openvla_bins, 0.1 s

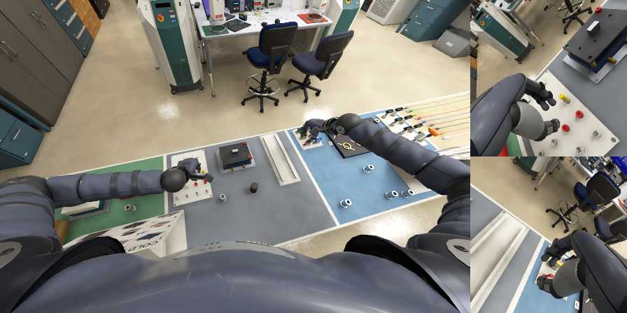R 334 -89 737, 0 52 86, -25 -83 50, 25, tips 15 27 125, 24 67 126, 6 66 125, -10 40 66, -22 39 60. L -170 80 689, -1 51 86, 0 86 -51, 21, tips 15 -29 125, 24 -65 125, 6 -65 125, -10 -40 66, -22 -39 59. Base. Head 0 59. Camera 735, 0 -52 -85

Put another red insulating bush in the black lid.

128 128 128 128 128 128 67 128 128 128 128 128 128 128 128 128 128 128 128 128 128 128 124 134 135 128 128 128 56 128 128 128 128 128 128 128 128 128 128 128 128 128 128 128 128 128 128 128 128
